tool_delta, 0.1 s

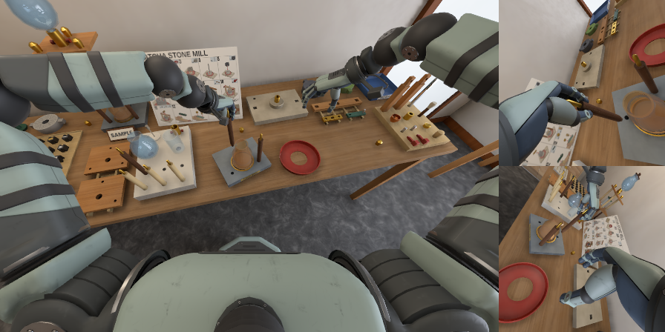R 214 362 421, 0 100 1, -94 0 33, 64, tips 12 1 105, 20 78 105, 5 78 106, -8 34 55. L -75 414 412, 1 100 3, -49 3 -87, 11, tips 11 -34 104, 18 -58 106, 4 -56 106, -9 -34 56. Base. Head 0 60. Camera 623, 0 87 49, 100 0 0

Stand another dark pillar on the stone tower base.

R500500500500500500501t500500500i500500500m500500500r500500500 L510494518501500503489t502492497i499505499m500503499r500500500 B500500500 E501499
